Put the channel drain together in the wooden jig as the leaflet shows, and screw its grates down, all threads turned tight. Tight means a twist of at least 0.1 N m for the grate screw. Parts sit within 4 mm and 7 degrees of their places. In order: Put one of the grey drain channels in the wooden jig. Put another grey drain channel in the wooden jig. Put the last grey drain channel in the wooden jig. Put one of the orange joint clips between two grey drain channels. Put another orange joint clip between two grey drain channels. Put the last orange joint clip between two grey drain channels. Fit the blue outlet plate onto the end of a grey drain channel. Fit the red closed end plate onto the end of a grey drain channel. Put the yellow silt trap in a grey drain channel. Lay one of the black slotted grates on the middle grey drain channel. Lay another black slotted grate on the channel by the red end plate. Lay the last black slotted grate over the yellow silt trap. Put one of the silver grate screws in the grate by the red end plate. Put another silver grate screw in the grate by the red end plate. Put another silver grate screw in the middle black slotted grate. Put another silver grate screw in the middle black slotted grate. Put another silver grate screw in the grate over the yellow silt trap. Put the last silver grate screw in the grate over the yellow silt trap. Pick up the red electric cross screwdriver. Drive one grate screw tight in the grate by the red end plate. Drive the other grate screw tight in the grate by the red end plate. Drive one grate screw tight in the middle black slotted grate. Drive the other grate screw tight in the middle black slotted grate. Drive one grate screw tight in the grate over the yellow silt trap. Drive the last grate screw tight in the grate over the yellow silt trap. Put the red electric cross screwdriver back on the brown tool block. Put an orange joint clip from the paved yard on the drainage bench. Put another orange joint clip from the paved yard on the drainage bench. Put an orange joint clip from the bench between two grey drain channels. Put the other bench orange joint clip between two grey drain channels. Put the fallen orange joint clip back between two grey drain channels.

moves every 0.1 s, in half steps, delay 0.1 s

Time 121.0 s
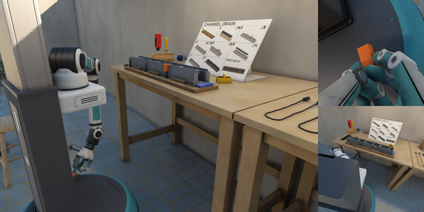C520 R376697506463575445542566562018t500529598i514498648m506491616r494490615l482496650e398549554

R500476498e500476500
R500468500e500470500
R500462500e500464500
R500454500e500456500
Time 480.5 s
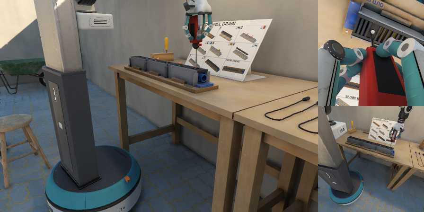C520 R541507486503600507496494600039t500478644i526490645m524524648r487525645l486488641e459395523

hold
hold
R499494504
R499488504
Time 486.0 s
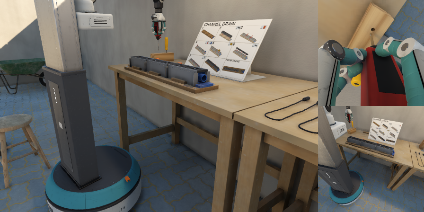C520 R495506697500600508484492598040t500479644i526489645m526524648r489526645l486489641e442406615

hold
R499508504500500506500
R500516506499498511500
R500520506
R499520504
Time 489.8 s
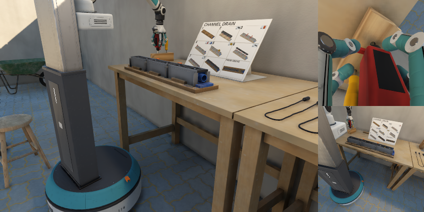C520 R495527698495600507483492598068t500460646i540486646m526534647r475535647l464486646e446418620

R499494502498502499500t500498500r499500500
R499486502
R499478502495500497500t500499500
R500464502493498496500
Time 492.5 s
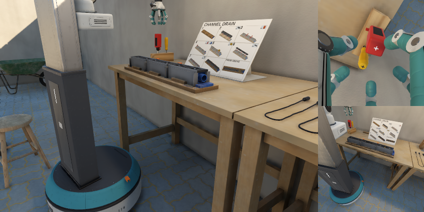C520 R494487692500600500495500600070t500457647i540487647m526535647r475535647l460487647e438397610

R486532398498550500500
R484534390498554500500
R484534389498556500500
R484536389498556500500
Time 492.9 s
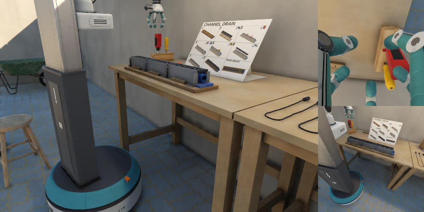C520 R491494668500600501534500594070t500457647i540487647m526535647r475535647l460486647e434384596

R484536390498556500500
R484536390498556500500
R484536390498556500500
R486536390498556500500
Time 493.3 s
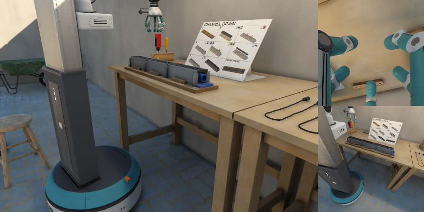C520 R487502643500600501570500571070t500457647i540487647m526535647r475535647l460486647e431377585

R486536390498556500500
R484536390498556500500
R484536390498556500500
R486534390498556500500
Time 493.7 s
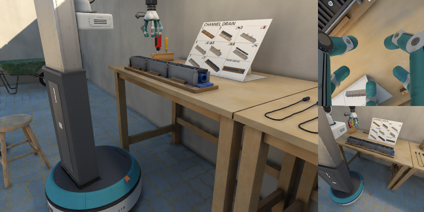C520 R484510618500600501594500535070t500457647i540487647m526535647r475535647l460486647e429373575

R486534390498556500500
R485536392498554499500
R487532402498550499500
R489528416498544500500
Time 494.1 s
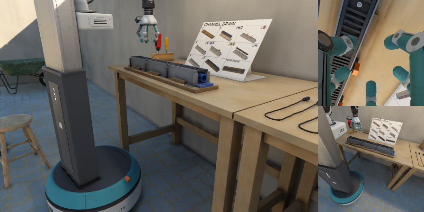C520 R480517593500600500600500493070t500457647i540487647m526535647r475535647l460486647e429371567

R490520438498532500500
R494514460498520499500
R497508482500510498500
hold
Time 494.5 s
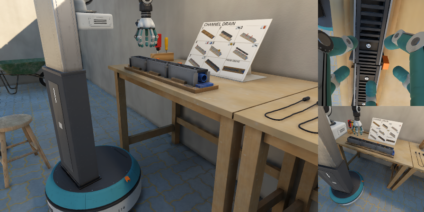C520 R479521580500600500596500471070t500457647i540487647m526535647r475535647l460486647e430371564

R501500504498500500500
hold
hold
hold
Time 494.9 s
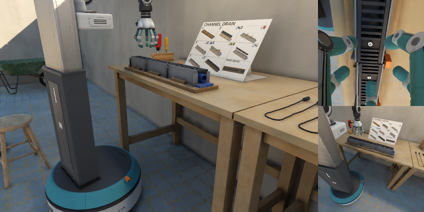C520 R479521580500600500596500470070t500457647i540487647m526535647r475535647l460486647e430371564

hold
hold
R501500504
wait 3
R509498487499490502500t500496500i503499500m501503500r498502500l496499500
R523494469497480503500t500493500i507498500m503505500r496505500l493498500
R539490451495470505500t500490500i510497500m505508500r494508500l490497500
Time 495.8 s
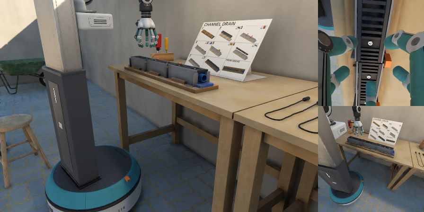C520 R480520578499600499597501476073t500455647i542487647m526536647r474536647l458486647e431371563

R547488434494460508500t500490500i511496500m507509500r494509500l489497500
R552488423494454510500t500489500i511496500m507510500r493509500l489497500
R551486417492452510500t500489500i511496500m507510500r493510500l489497500
R545488410493452512500t500489500i511496500m507510500r493510500l489496500
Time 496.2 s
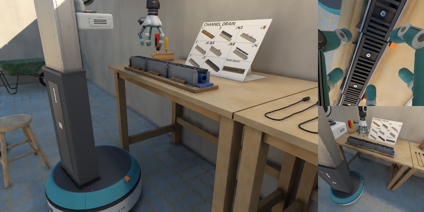C520 R490518562493600495600507506098t500442647i554482647m534546647r466546647l446482647e436373558

R538490406493454512500t500491500i509497500l491497500
R529492402493456512500t500495500
R517492399493458514500
R507494397495462514500r499501500
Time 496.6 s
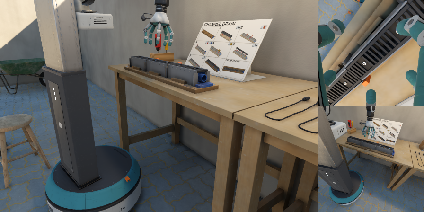C520 R498515540487598488590517540118t500432647i564479647m539554647r461554647l436479647e441375551

R498498397495466514500
R489500400493470514500
R481500400493472514500
R475502401495476514500
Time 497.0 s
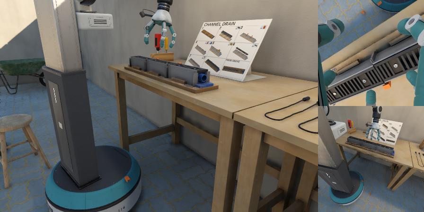C520 R496515516480596481575527560119t500432647i564479647m539554647r460555647l435479647e443377543

R471504402495478514500
R471504402495476514500
R471504402495476514500
R471504402495478514500
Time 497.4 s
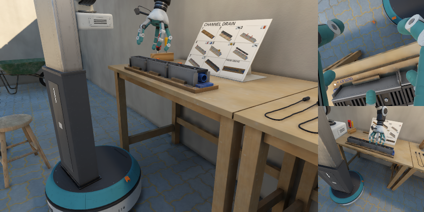C520 R490515496475594477562534571119t500432647i564479647m539554647r460555647l435479647e444379536

R473502402495478514500
R471504402496478516500
R471502402498478515500
R472502408498480515500
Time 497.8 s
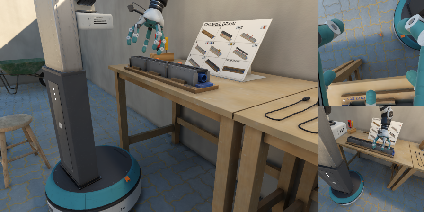C520 R482516471468590470542542580119t500432647i564479647m539554647r460555647l435479647e445383525

R475502418497482513500
R482502438497486511500
R490502461498490507500
R496502483
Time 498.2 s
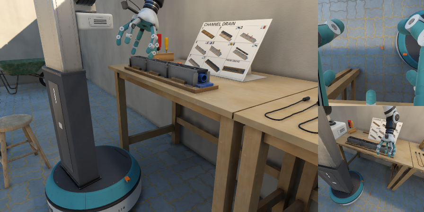C520 R478516455464587466530545584119t500432647i564479647m539554647r460555647l435479647e445386519

hold
hold
hold
hold
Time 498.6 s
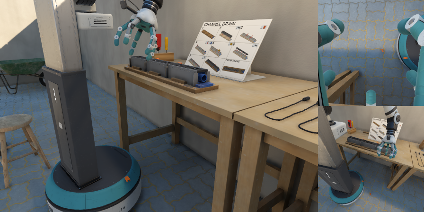C520 R477517452464586465527546585119t500432647i564479647m539554647r460555647l435479647e445386518

Rt500513500i498501500m493491500r506492500l502501500
Rt500518501m493490500r508490500
Rt500506505m493491501r507491501
Rt500511503m495492501r505492501
Rt500522497m495493501r505493501
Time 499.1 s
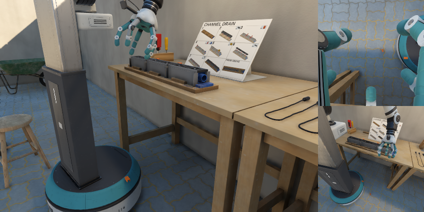C520 R477517452464586465527546584095t500444650i563480647m532545647r467546647l437480647e445386518

Rt500526494m495492500r505492500
Rt500525492m494492500r506492500
Rt500520493m494492500r506493500
Rt500517494m495493500r505493500
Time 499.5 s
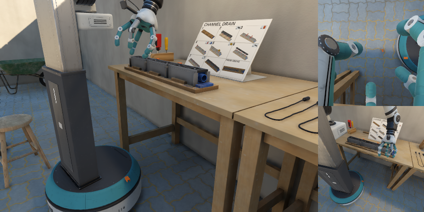C520 R477517452464586465527546584061t500474644i563480647m526536648r473537648l437480647e445386518

Rt500515494m495492500r505493500
Rt500514493m494492498r505492499
Rt500514493m495494499r505493499
R499500504500502500500t500513493
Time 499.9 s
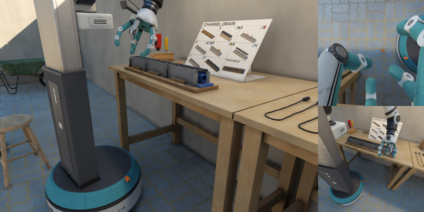C520 R477517452464586465527546584033t500494636i563480647m520527647r479528647l437480647e445386518

R500514506501510498500t500512493
R498532509500520494500t500512492
R499554511501532489500t500512491
R497572513503542487500t500513485
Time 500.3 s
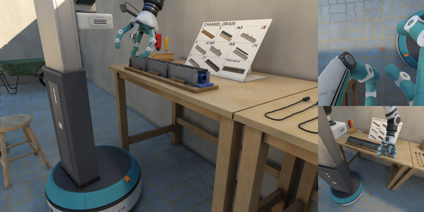C520 R477522453463588469538544581032t500511627i563480647m518525647r482525647l437480647e448390514

R496590516503552489500t500513483
R496600517503560489500t500511486
R495602520504564491500t500507489
R493602522502564493500t500503493
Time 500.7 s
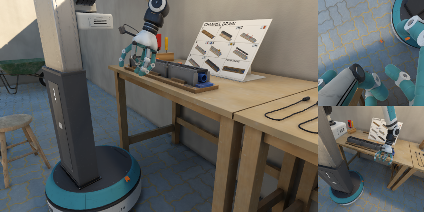C520 R476542457462592487572538559042t500526608i563480647m518525647r482525647l437480647e455405504

R489600528503564497500t500501495
R486594535504562501500t500501496
R481590540503558503500t500501497
R476586545501556506500
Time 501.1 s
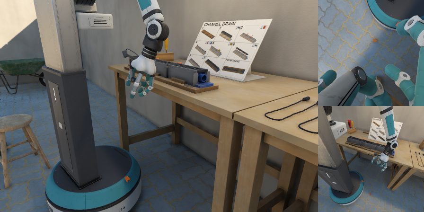C520 R474562463461592506590537524043t500528602i563480647m518525647r482525647l437480647e458418497

R474578552502552508500t500500499
R471572555502550510500
R469570557501548512500
R467568558502546514500
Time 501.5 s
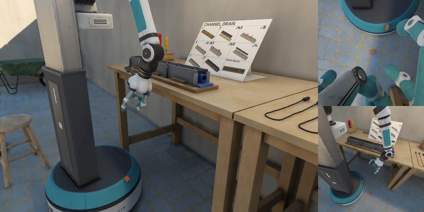C520 R468582475461588526588544483043t500528600i563480647m518525647r482525647l437480647e460436491

R466566560502544516500
R466564560502542516500
R466564560503542518500
R467564558501542520500
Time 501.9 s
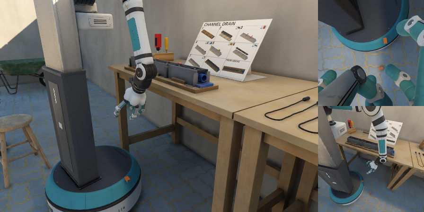C520 R460596489461583541571555456043t500528600i563480647m518525647r482525647l437480647e460450489

R469560555501538520500
R474554550503534518500
R479542538502526514500
R486526526501516510500
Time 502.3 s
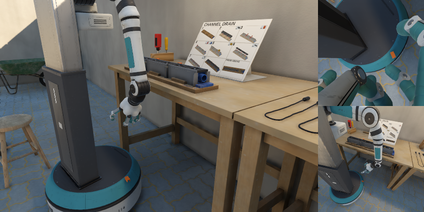C520 R454609500462576553547565440043t500528600i563480647m518525647r482525647l437480647e459464488

R493512514
hold
hold
hold
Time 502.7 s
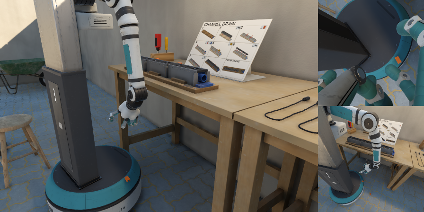C520 R453612503463575555543566438043t500528600i563480647m518525647r482525647l437480647e459466489

hold
hold
R500498500
hold
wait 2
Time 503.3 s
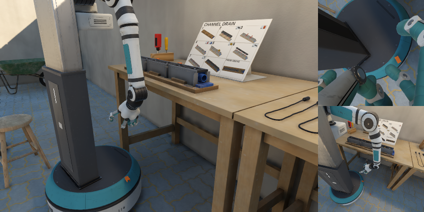C520 R453611503463575555543566439043t500528600i563480647m518525647r482525647l437480647e459466488

Rm497495501r503496501
Rm494491496r507491496
Rm493490495r507490495
Rm493490495r507490495
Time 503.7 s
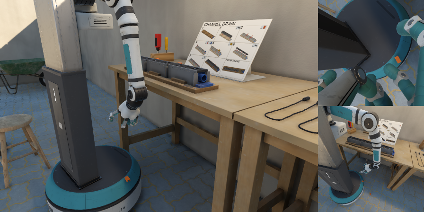C520 R453611502463575555543566439034t500528600i563480647m514519646r486519645l437480647e459466488

Rm493491494r507491494
Rm493491494r507491494
Rm494491493r507491493
Rm494491493r506492493
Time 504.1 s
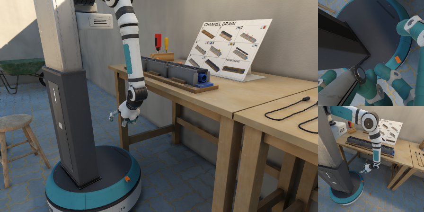C520 R453611502463575555543566439017t500528600i563480647m507508639r493508639l437480647e459466488

Rm493492492r507492492
Rm492493492r507493492
Rm491494492r508494492
Rm491495492r509495492
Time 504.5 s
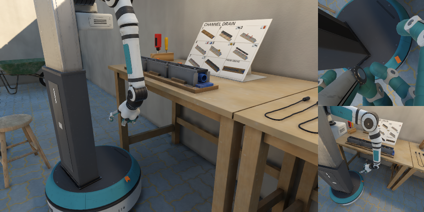C520 R453611502463575555543566439011t500528600i563480647m506500634r494501634l437480647e459466488

Rm490495492r509495492
R500504502m490496492r510496492
R500510502m490496492r510496492e498516499
R500518502m490496491r510496491e498524499
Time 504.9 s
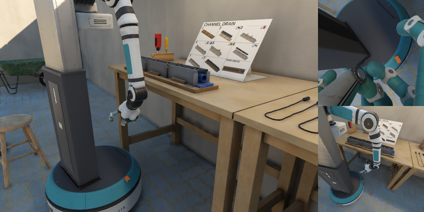C520 R453612502463575555543566439011t500528600i563480647m505496630r494497631l437480647e459467488

R499526502e498530499
R499534502m490497491r511497491e498538499
R500542502m489497491e498546499
R500546502r511497491e498552500
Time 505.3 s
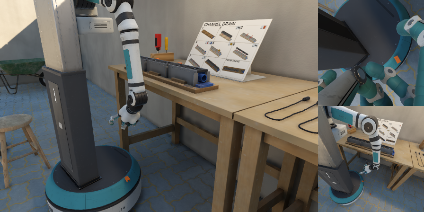C520 R453619503463575555543566439012t500528600i563480647m505494628r494495628l437480647e459475488

R500546502m489497491e498552500
R500544502e498550499
R499544502r511498491e498548499
R499544502m489498491r511498491e498548499
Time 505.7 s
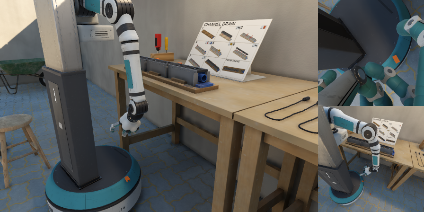C520 R453628502463575555543566439013t500528600i563480647m504493626r494495627l437480647e458483489

R499544502e498548499
R500546502m489498491r511498491e498550500
R500542502e498546500
R499536502m490498491r511498491e498542499
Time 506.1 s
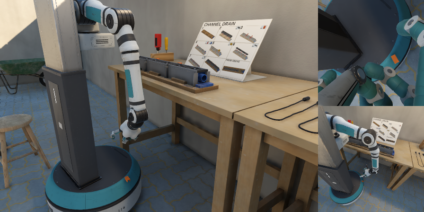C520 R453640502463575555543566439014t500528600i563480647m504492624r494494625l437480647e458495489

R500536502e498540499
R500536502m490498491e498542499
R500534502m490498491r510498491e498538499
R500538502e498542499
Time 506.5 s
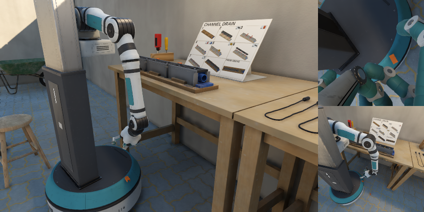C520 R453648503463575555543566439015t500528600i563480647m505492623r494493623l437480647e458503489

R499542502m490498491e498548499
R499540502m490498491r510498491e498546499
R500538500e498542499
R500540502m490498491e498544499
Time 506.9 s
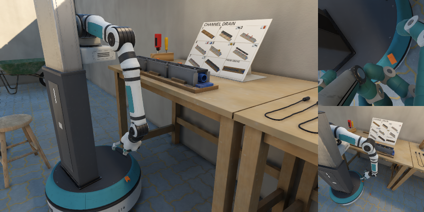C520 R453657503463575555543566439016t500528600i563480647m505491621r494492621l437480647e458512489

R500538502r510498491e498542499
R500540502m490498491e498544499
R500540502e498546499
R499540502e498544499
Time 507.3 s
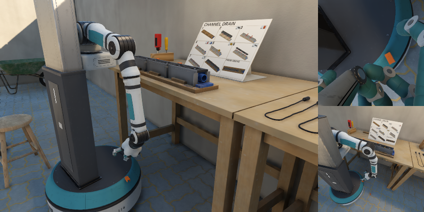C520 R453666503463575555543566439017t500528600i563480647m505490619r494492620l437480647e458521489

R500542500m490498491r510498491e498546499
R500544500e498548499
R499544502e498548500
R499538502e498542500
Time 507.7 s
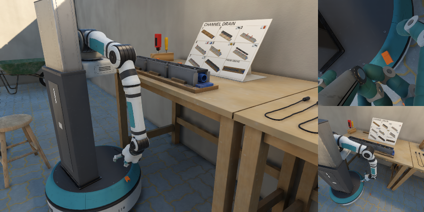C520 R453675502463575555543566439017t500528600i563480647m505490618r494491619l437480647e458531489

R500532502m491499491e500536498
R500536500e500540498
R500538502r510499491e500542498
R500534502m491499491e500538498
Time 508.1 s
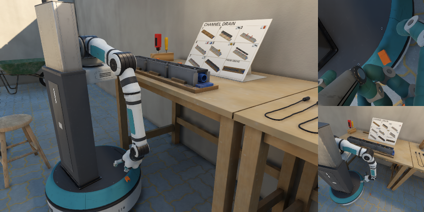C520 R453683503463575555543566439017t500528600i563480647m505490617r494491618l437480647e458539488

R500526502e500530498
R500518500m491499491r509499491
R500510500
Re498510499
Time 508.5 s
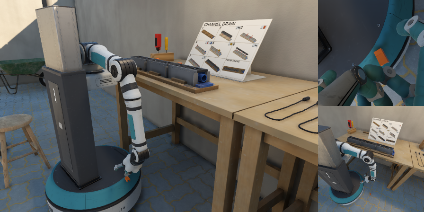C520 R453688503463575555543566439018t500528599i563480647m505489616r494491617l437480647e459543488

hold
hold
Rm491499492
Rm491499491
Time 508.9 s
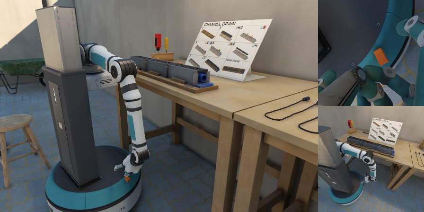C520 R453689503463575555543566439018t500528599i563480647m505489615r494491617l437480647e459543488

Ri487504500l513504500
Ri489504501l511503501
Ri490503501l510503501
Ri491503501r509499491l508503501
Ri491503500l509503500
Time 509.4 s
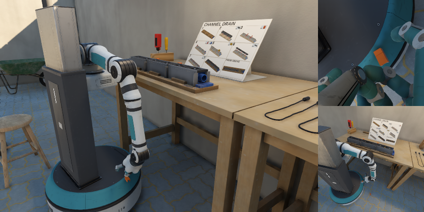C520 R453689503463575555543566439018t500528599i552483648m505489615r494491616l448483648e459543488

Ri491503500l509503500
Ri491503500l509503500
Rt500499501i491503500l508503500
Ri491503499l508503499
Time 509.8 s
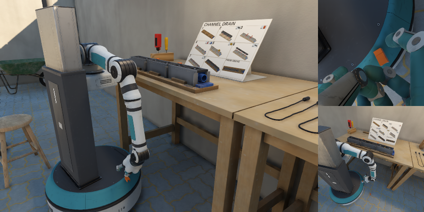C520 R453689503463575555543566439018t500529598i541487648m505490615r494491616l459487648e459543488

Ri491503499l509503499
Rt500500502i491503498l509502499
Ri493502499l508502499
hold
